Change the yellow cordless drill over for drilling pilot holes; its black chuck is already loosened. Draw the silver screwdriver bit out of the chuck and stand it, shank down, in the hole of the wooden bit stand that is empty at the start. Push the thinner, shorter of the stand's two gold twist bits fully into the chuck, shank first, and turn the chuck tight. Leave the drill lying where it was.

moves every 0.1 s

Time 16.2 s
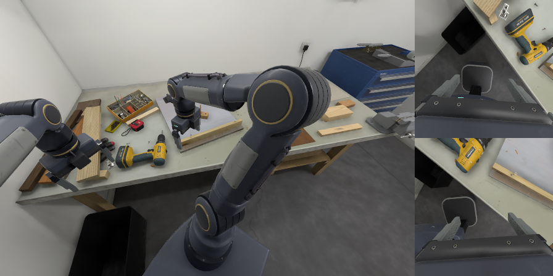C549 R480622355500600500554500584110e529537299 L410613309500600500554500584110e428544233

R500499499500500500460 L500499499500500500460
R499500500500501500460 L500500501501502500460
R496502503500502500460 L499502504502504501460
R493505506500504500500 L498504509505508501500
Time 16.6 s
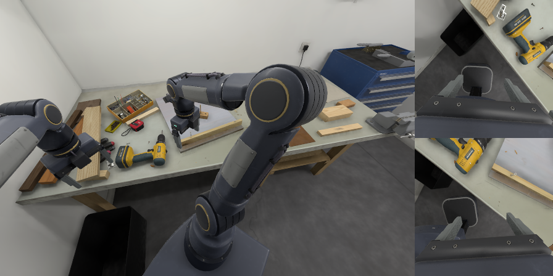C548 R478623356500600500556500583096e528537301 L410613310499600502557499582087e428544233

R490508510500505500460 L497506515507512501460
R487511513500507500460 L496508518508514501460
R483513516500508500460 L496509521509516502500
R481515518500509500472 L496508522510517502500
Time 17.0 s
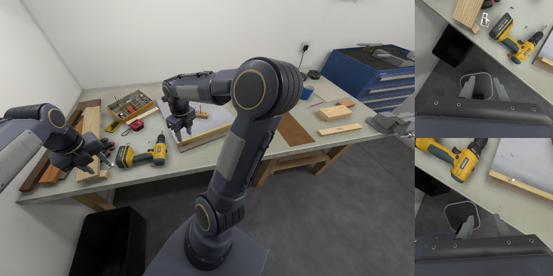C549 R472628362500600499564501577038e523538308 L408617318499599513573492567040e426546235

R480516520500510500500 L497508522510517502500
R480516520500511500500 L497508521509516502500
R480515520500510500500 L497508521509517502500
R480515520500510500500 L496508521510517502500
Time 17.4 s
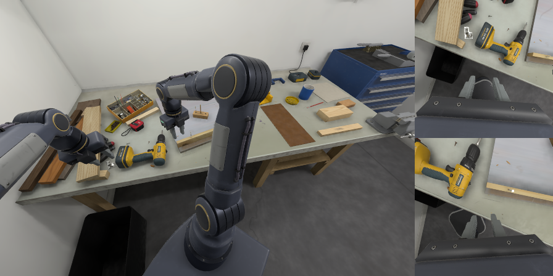C549 R464635370501600498574501567032e515542320 L406621328501597526587486547040e422548237

R480515520501510500500 L496508521510516502500
R479516520500510500500 L497508521510517502500
R480515520500510500500 L498508521510517502500
R480516520500511500500 L497508521510517502500
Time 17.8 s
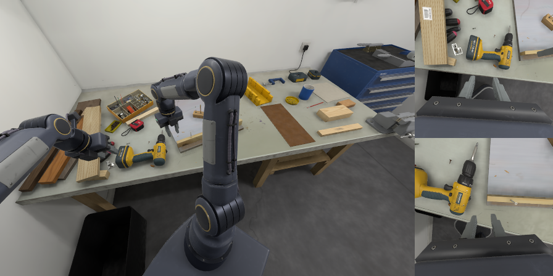C549 R456642379501600498583501555032e506547330 L405624337506592538596484522040e416552239

R480516520500511500500 L497508521509516502500
R479516519500510500500 L497508521509516502500
R479515520500510500500 L498508521510517501500
R480515520501510500500 L498507520510517501500
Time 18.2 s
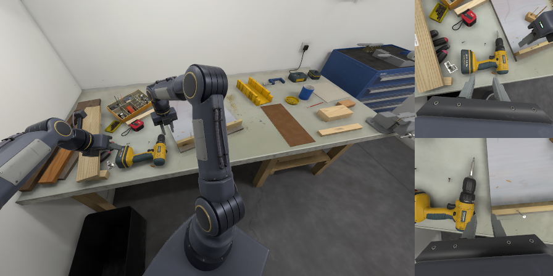C549 R447649388501600497591501542032e497554338 L404628346515587547599485497040e410559242

R480516520501510500500 L498507520510517502500
R480515519500510500500 L498507520509516502500
R480515520500510500500 L498508520509516502500
R480516520500510500500 L498508520510517502500
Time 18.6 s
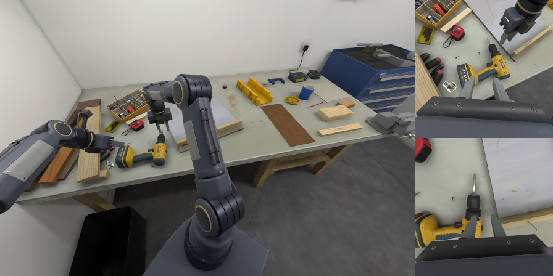C549 R439656396501600497596500528032e488563345 L403632355524581553595490472040e403569247

R481515519500510500500 L498508519510517502500
R483513517500509500500 L498507519509517502500
R485511515500508500500 L499507519509516501500
R489508511501506500500 L499505515508512501500
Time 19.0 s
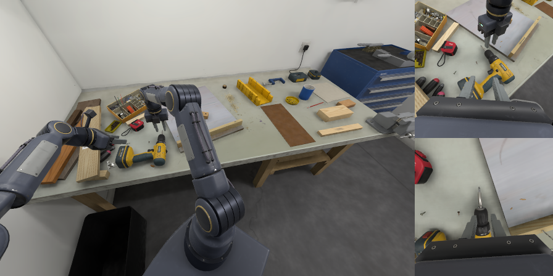C549 R432661404501600496599500516032e480573350 L402635363536575556586497449040e399581253

R492506507501504500500 L499504509506509501500
R495503503 L500501504503505501500
L501500501501502500500
hold
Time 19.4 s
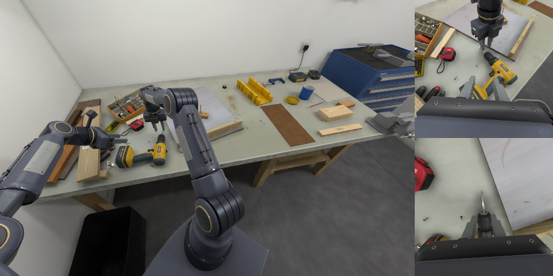C549 R430663405501600496599500514032e478576351 L402636366539573557583500444040e399587256

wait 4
R501498499 L500499498
R501498498 L500498497
R501498498
hold
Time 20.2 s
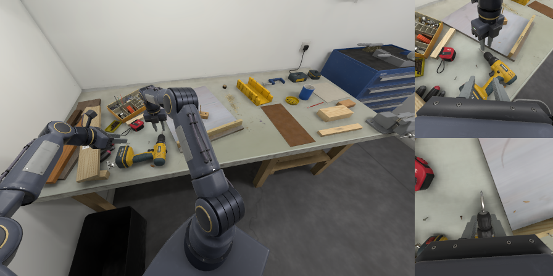C549 R430663405501600496599500514032e478576351 L402636365539573557583500444040e399586256

hold
R500500499500501500496
R500507502
R499515506
R499524507
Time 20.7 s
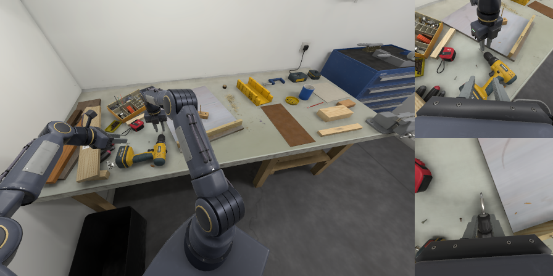C549 R430666407501600496599500513028e477579352 L402636365539573557583500444040e399586256

R499527506
R499525503500501501500 L501499498
R500520500
R500511499500500500500
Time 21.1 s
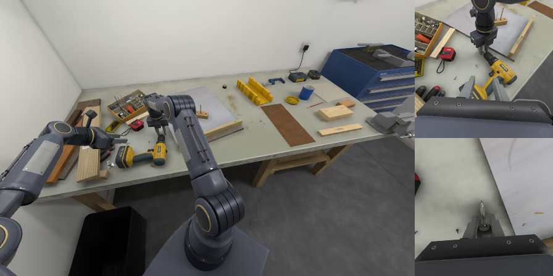C549 R430676408500600496599500512028e475585355 L402636365539573557583500444040e399586255

hold
hold
R501499498500500500472
hold
hold
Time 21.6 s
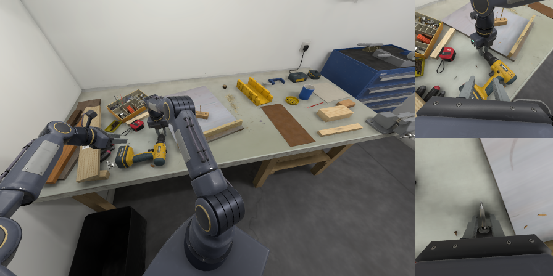C549 R430678408501600495599500513028e475586355 L402636365539573557583500444040e399586256

R500498499
hold
hold
hold
hold
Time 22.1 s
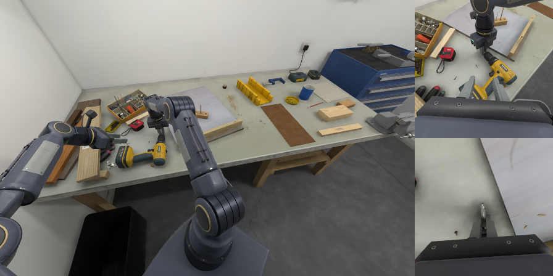C549 R430677408501600495599500513009e475586355 L402636365539573557583500444040e399586256

R500499503 L505499499503500499490
R499499508 L512498499506500497500
R498500512 L520497499509500494500
R498500513 L526496499512500492500
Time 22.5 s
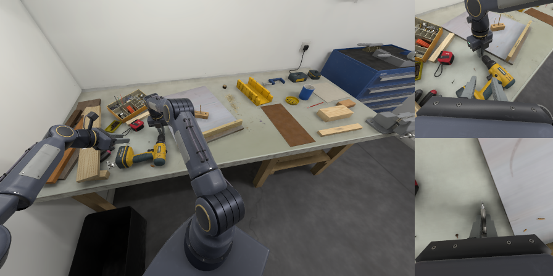C549 R429677412501600495599500513009e473590356 L406635365541567562583500444030e396585252

R498499513 L531495499514500490500
R499498511 L532494498515500490500
R500492507502502500500 L533495498516500489500
R501483502504505500500 L533495499516500489500
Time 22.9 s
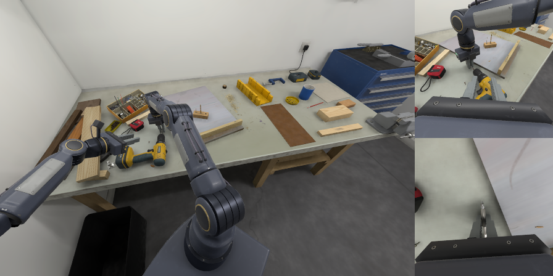C549 R428677416501600496599500512009e472596357 L419634366549547574583500444030e388590245

R503469499507509499500 L533494498516500489500
R508460496508512498500 L534494498516500490500
R517457490508514498500e516452484 L533494497516500490500
R527461484508514498500 L532494498516499490500
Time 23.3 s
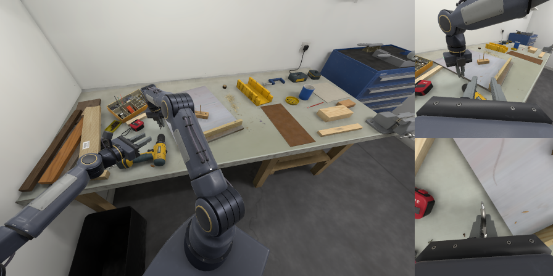C549 R432663415503600506600497496009e476580352 L433632366554522581583501445030e382606243

R534463480508513498500 L532494497516499489500
R535464478508513498500 L533494497516500489500
R536464478508513498500 L531493497516500489500
R535465479507512498500 L531494497516500490500
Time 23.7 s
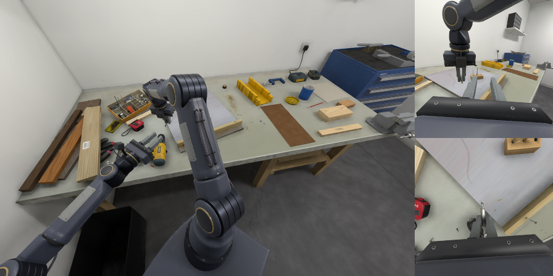C549 R446649408507598517597497477009e486559341 L446629365555495584584500445030e383634244

R536464478507512498500 L532494499515500490500
R536464478507513498500 L530493503513500491500e536555512
R536463478508513498500 L523493509508500495500e528528515
R535464478508513498500 L516493513e517505516
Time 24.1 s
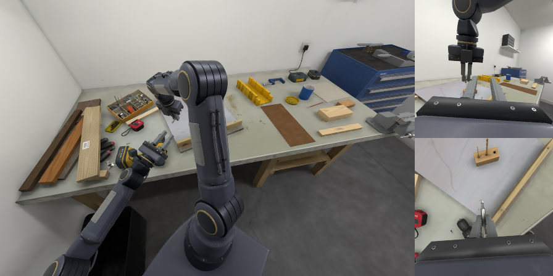C549 R460634399513596526592498460009e497546328 L457627367553475581584500445030e396656249

R532466477507512498500 L512493515501499500500e512495516
R527472475506511498500 L511494515e511493516
R513483472504508498500 L512494516e512492517
R498495471502504498500 L511494514
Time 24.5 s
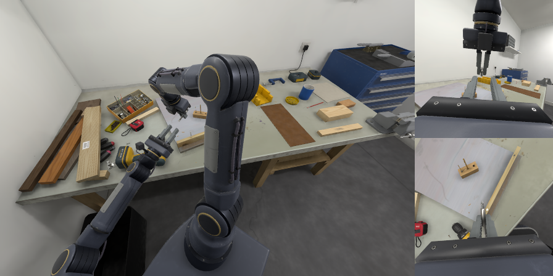C549 R470623390519593532585501447009e509540317 L461624374552474581584501446030e400653256

R489502475 L507496508
R489503480 L502498502
R493502488
R497500495
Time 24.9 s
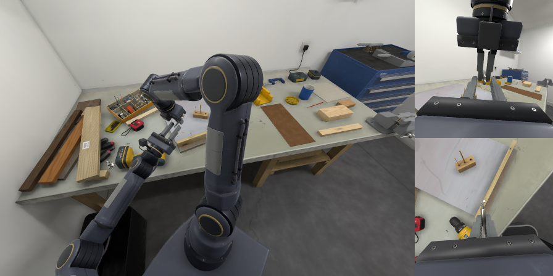C549 R467625382520593532584500446009e509539316 L463624377552474581584500446030e402652258

L501499499
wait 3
L500499498500500500470
hold
L500499499
hold
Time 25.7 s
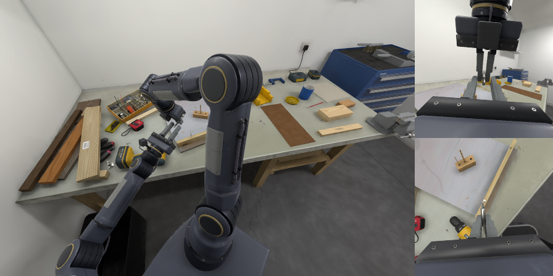C549 R467625382520593532584500446009e509539316 L463624377552474581584500446030e402652258

hold
hold
hold
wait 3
R501499499501500500514
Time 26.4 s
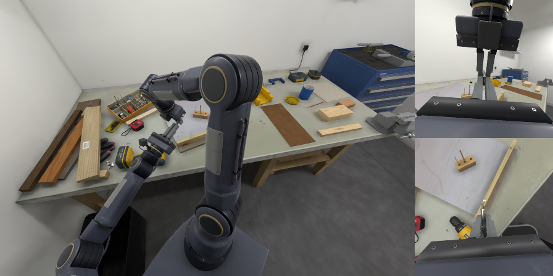C549 R467625382520593532584500446009e509539316 L463624377552474581584500446005e402652258

hold
hold
R500499499500500500500
hold
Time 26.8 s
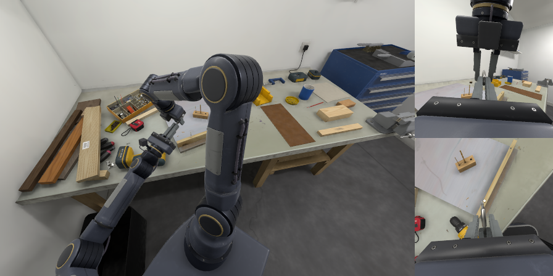C549 R467625382520593532584500446023e509539316 L463624377552474581584500446005e402652258

R500499498
R501499498499500501500
R500499499497500503500
R501500500493500505500
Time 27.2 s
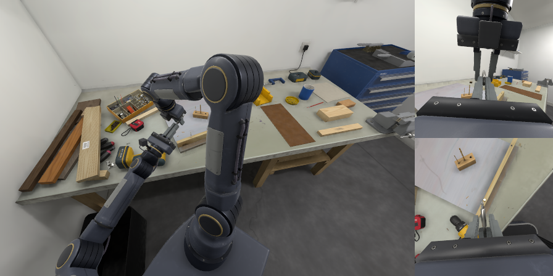C549 R466625382518594529584501446023e510539316 L463624377552474581584500446005e402652258

R501500500489500506500
R502501500485500509500
R502500500482500512500
R502500501480500514500
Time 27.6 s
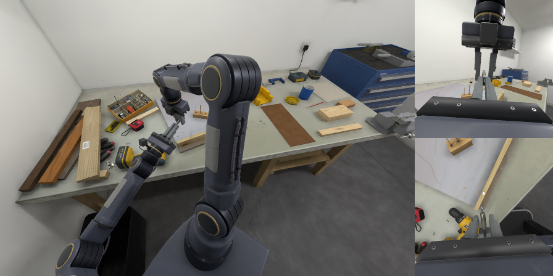C549 R467625383504600507584500446023e509540318 L463624377552474581584500446005e402652258

R501499501479500514500
R501498501478500514500
R502498501478500515500
R502498501478500515500
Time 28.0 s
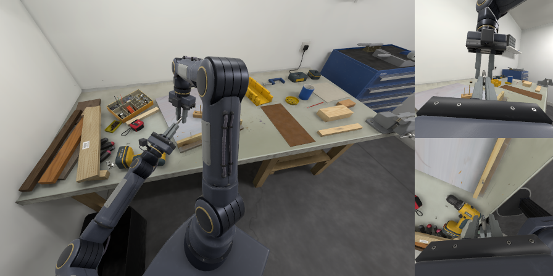C549 R468625384484596476584501446023e506545326 L463624377552475581584500446005e402652258

R502497501478500515500
R502496501478500514500
R502496501479500514500
R502496501481500513500
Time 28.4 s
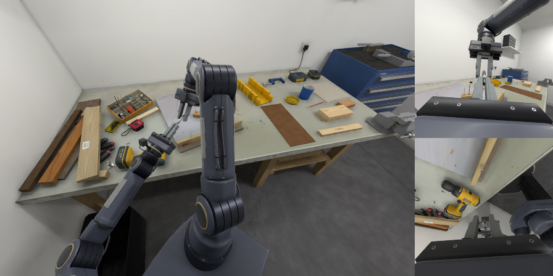C549 R468624385467579449584501446023e504554339 L463624377552475581584500446005e402652258

R502496501483500511500
R502496500487500508500
R501497499491500506500
R501498499494500504500
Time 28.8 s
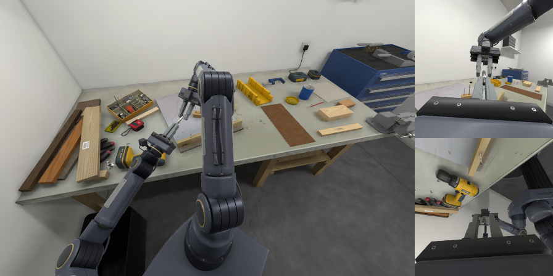C549 R469623385459566437584501446023e504561347 L463624377552474581584500446005e402652258

hold
hold
R500499498
R500499498500500500477
hold
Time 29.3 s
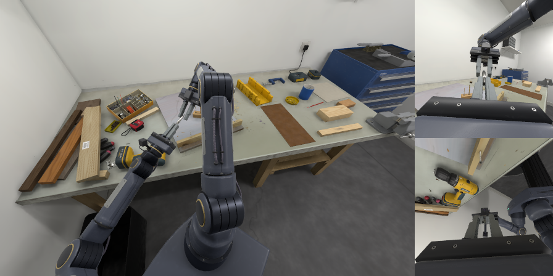C549 R469623385458564436584501446023e504563348 L463624377552474581584500446005e402652258

hold
hold
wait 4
L500499498501500500525
hold
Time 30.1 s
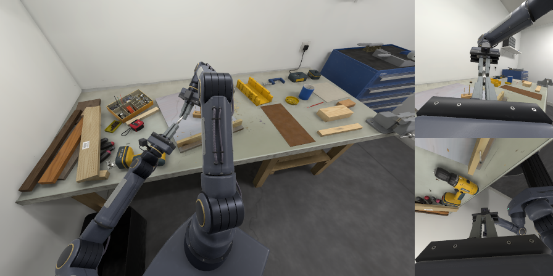C549 R469623385458564436584501446009e504563348 L463624377552474581584501446005e402652258

hold
hold
hold
hold
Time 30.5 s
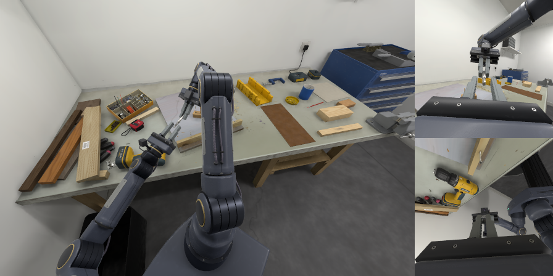C549 R469623385458564436584500446009e504563348 L463624376552474581584501446030e402652258

R503498503502500499500
R508496510504499499500
R514496520507497498500
R518498529511495496500
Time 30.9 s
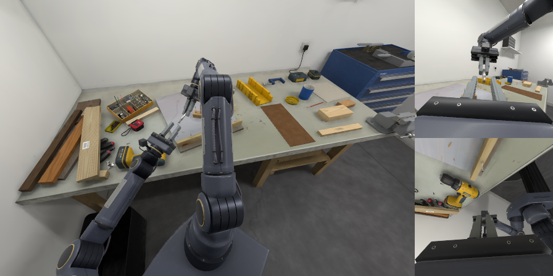C549 R473622392461569439586502448009e504565350 L463624376552474581584501446030e402652258

R517502532515494495500
R515507530518494495500
R513511528519493495500
R512512528519493494500
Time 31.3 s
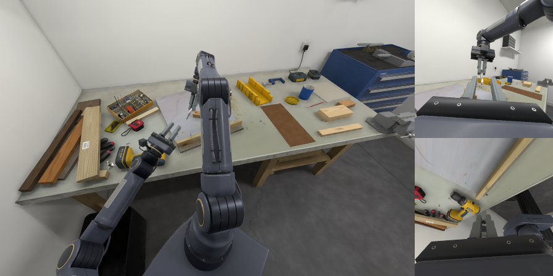C549 R479625405472585455590508458009e503569353 L463624376552474581584501446030e402652258

R511512529519493494500
R511511529519493494500
R511511529519493494500
R511510528519493494500
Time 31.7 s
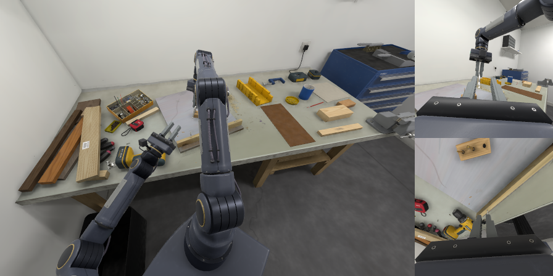C549 R483631417483596477595509469009e501569353 L463624376552474581584501446030e402652257

R512510528519493494500
R511509528519493495500
R511509529519493495500
R511509529519493494500
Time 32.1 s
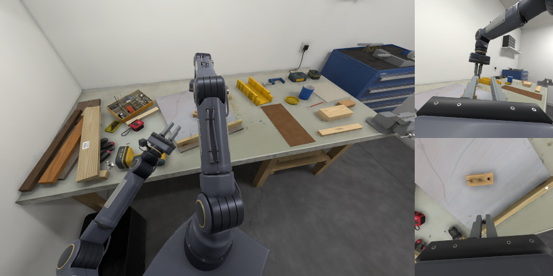C549 R488635430492600501598509481009e500567351 L463624376552474581584501446030e402652257

R511509529519493494500
R511508529519493494500
R511508529519493495500
R510507528518494495500
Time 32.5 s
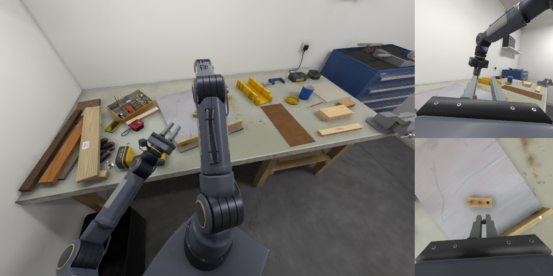C549 R492639442498596527600504493009e500565350 L463624376552474581584501446030e402652257

R510512525517494495500
R507519520514495496500
R505525512509497498500
R502525504504499499500
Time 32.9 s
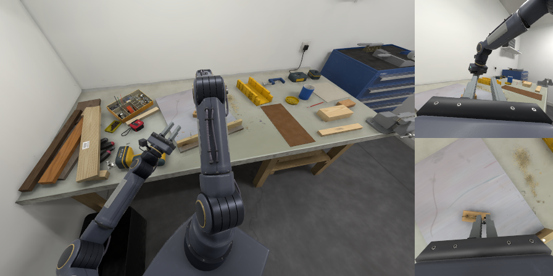C549 R495648450501591542600500499009e500567351 L463624376552474581584501446030e402652257

R501518499
R500508498
hold
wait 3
R501500499
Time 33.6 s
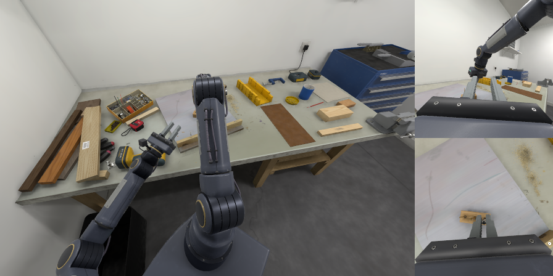C549 R495651450501591542600499499009e499568352 L463624376552474581584501446030e402652257

R501502500
R500503500
R500502499
R500501499
